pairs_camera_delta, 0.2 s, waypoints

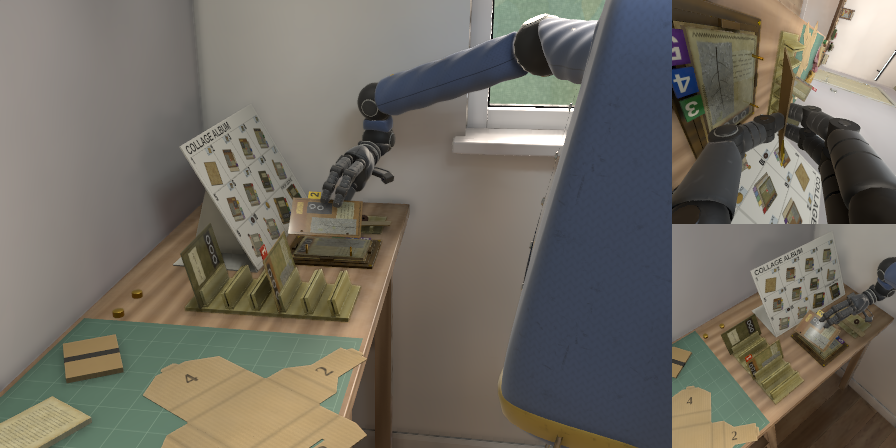R -7 -48 1690, -42 59 -69, 7 -73 -68, 0, tips 0 -10 176, 15 10 178, -15 10 178. Base. Camera 654, -2 -94 -35

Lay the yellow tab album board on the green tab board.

position x=+15 y=+6 z=+17 rotation rx=-3.0 ry=+5.3 rz=+0.1 thumb thumb_x=+0 thumb_y=+10 thumb_z=-4 index index_x=+0 index_y=-9 index_z=-4 middle middle_x=+0 middle_y=-8 middle_z=-3 | base forward=+0 left=+0 turn_left=+0.0
